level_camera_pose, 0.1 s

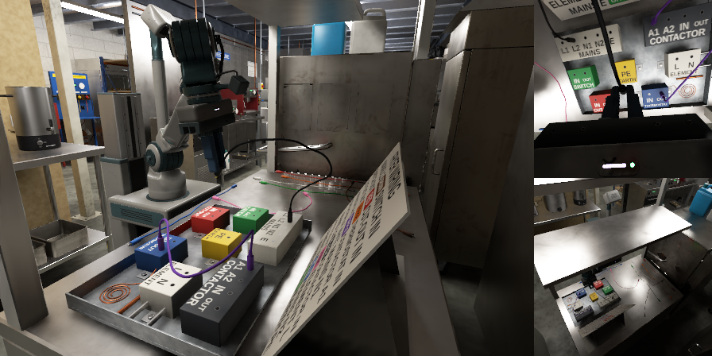R -98 133 559, 14 99 5, -46 11 -88, 11. Base. Camera 356, 0 28 96, 100 -1 0
R476533390514599505454511412011 B500500500

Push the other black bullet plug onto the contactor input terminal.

R474532376526597497456509410000
